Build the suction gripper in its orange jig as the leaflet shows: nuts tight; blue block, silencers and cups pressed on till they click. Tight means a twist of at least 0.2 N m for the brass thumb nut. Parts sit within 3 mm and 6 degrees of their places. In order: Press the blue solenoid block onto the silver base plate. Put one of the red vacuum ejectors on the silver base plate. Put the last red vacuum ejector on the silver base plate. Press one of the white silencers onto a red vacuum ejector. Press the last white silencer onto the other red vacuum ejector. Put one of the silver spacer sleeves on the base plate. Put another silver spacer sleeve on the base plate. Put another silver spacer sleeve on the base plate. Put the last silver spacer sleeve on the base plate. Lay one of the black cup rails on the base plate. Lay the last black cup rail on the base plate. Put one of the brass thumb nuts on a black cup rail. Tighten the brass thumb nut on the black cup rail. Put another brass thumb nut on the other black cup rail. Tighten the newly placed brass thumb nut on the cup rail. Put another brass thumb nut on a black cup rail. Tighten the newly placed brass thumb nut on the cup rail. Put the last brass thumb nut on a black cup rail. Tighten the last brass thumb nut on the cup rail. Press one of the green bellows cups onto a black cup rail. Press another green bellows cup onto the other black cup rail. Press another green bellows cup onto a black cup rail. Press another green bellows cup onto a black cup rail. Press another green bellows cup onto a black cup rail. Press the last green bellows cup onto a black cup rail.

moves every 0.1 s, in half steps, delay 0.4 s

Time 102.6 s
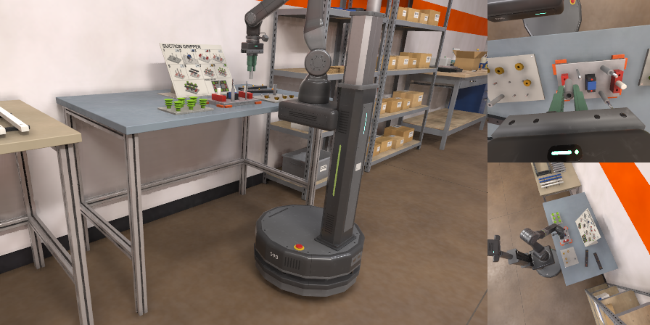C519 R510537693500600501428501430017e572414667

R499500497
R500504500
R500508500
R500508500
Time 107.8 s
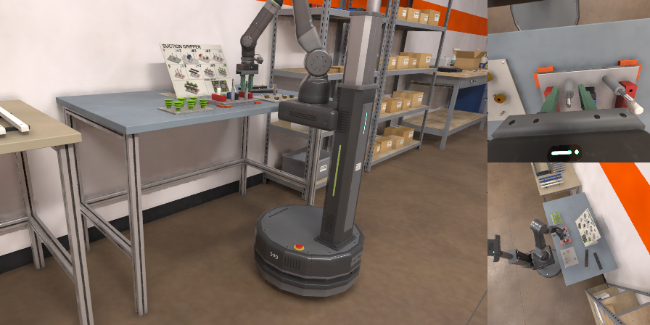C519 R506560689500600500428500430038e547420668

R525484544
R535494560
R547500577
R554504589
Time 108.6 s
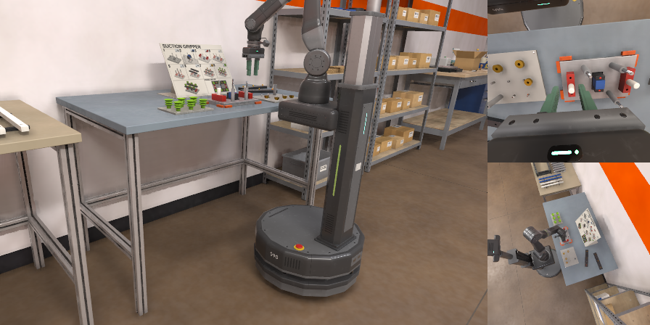C519 R514543702500600500428500430038e567415670

R555508596
R556510595
R554512589
R548512582
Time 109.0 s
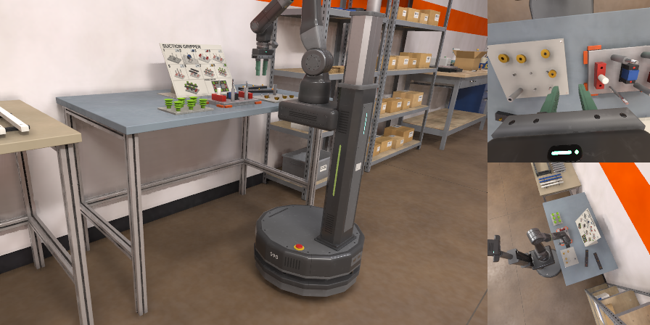C519 R526544723499600499428499430038e566415677

R542514572
R536518563
R530520548
R522520536
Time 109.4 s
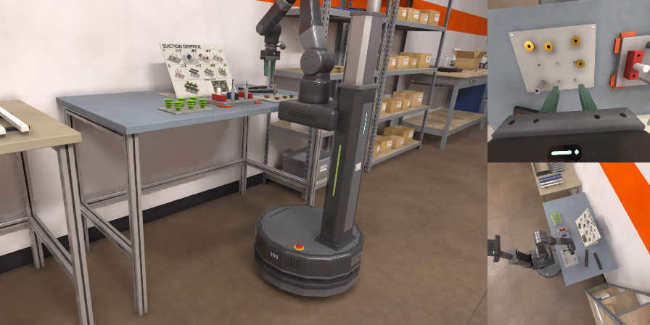C519 R538546743499600499428499430038e564418688

R515520523
R508520515
R505516507
R504510502
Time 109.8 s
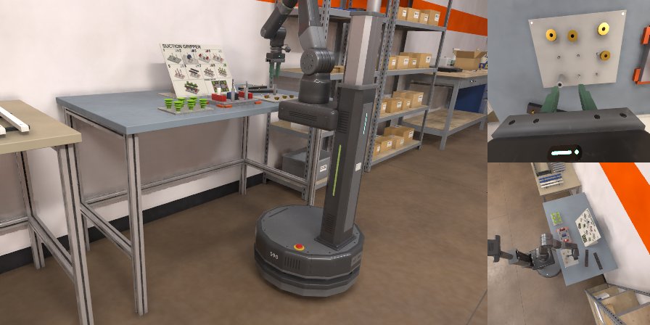C519 R546550756499600500428499430038e563421699

R501504498
R501502498
hold
hold
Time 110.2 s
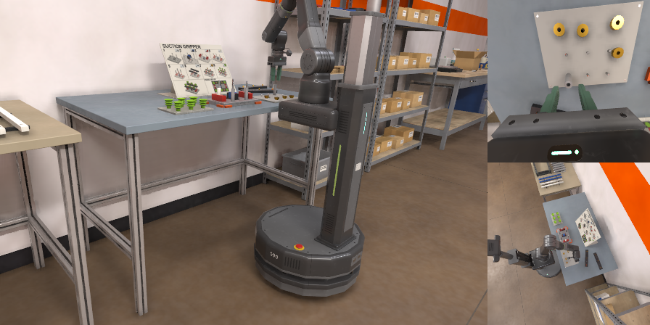C519 R548554761500600500428500430038e562423704

hold
hold
R499498497
hold
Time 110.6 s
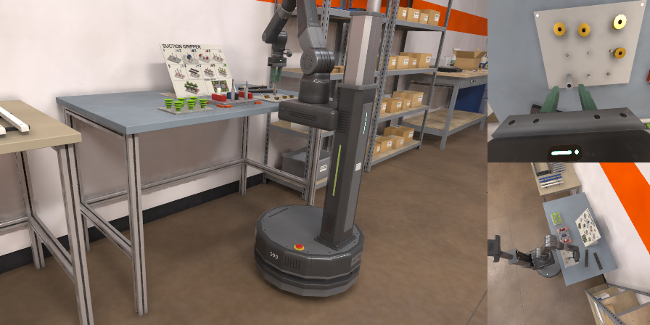C519 R548555761500600500428500430038e562424705

R499498497
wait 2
R501510498
R501524498500502500500
R499536497
R499542497
R500532500
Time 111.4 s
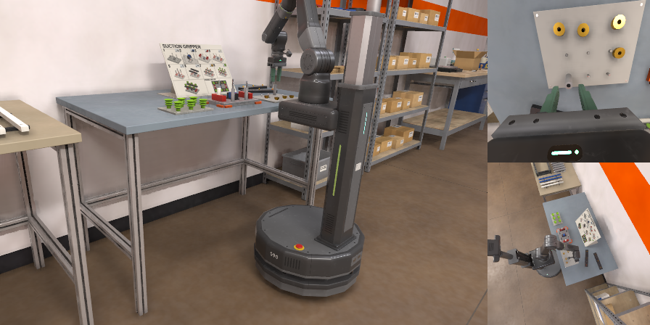C519 R548555761500600500428500430038e562423705

R500518500
hold
hold
hold
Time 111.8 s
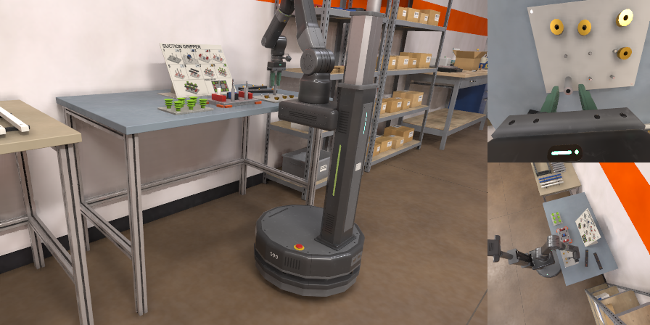C519 R548562760500600500428500431038e559427710

R501500498500500500462
hold
hold
R501498498
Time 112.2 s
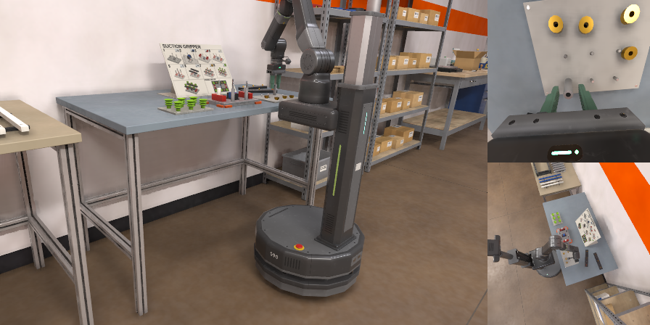C519 R548565761500600500428500431038e558428712

hold
hold
hold
hold
R501472498
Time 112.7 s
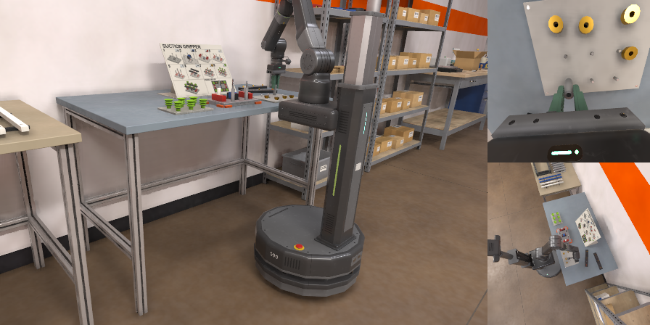C519 R548565761500600500428500431017e557428712

R500446496
R491440487
R479446479
R465454467
R452462454
R436470439
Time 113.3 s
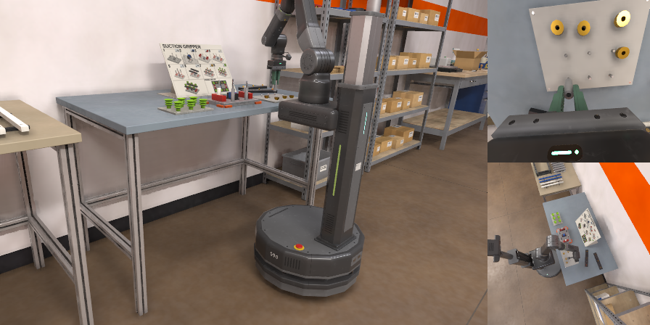C519 R548558760500600500428500431017e560425708

R427476432
R424480429
R424482429
R424484429
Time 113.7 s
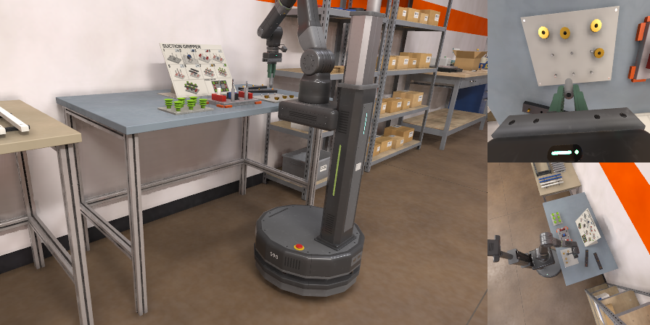C519 R539549752500600500428500431017e562420697

R424484429
R424484429
R423482430
R426482434
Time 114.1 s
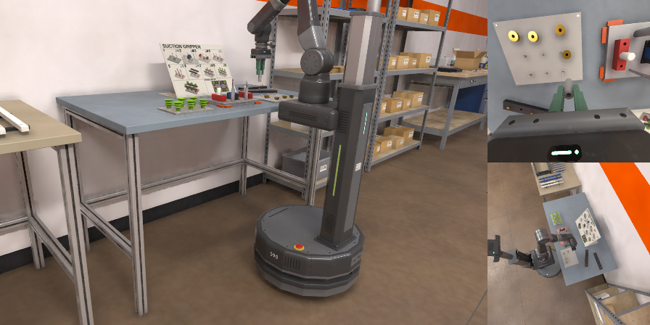C519 R522544737500600501428501431017e560418686

R433480438
R442480446
R451480455
R462484463
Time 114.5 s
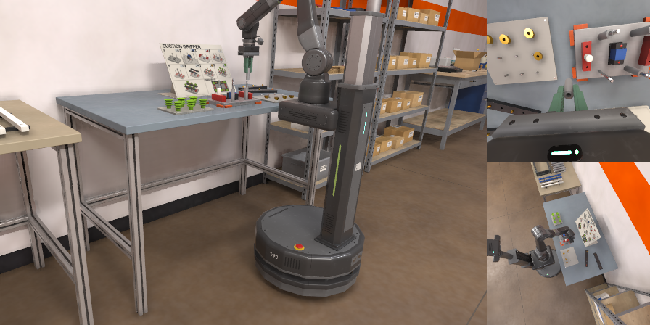C519 R506541722500600501428501431017e557418679

R471488472
R480494481
R487498489
R494500495
